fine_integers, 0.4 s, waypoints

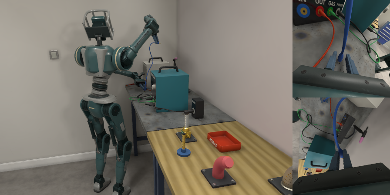R 461 -260 1350, 8 -36 -93, 99 -7 11, 12. L 451 -118 914, -35 -81 -47, -94 28 21, 28. Base. Camera -1248 -1305 1487, 78 54 -30, 56 -83 -3
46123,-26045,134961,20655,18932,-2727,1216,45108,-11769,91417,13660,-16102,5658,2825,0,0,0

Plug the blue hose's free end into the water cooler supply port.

46114,-26046,134996,20660,18936,-2718,0,45131,-11750,91424,13666,-16102,5673,203,-10,-13,-1
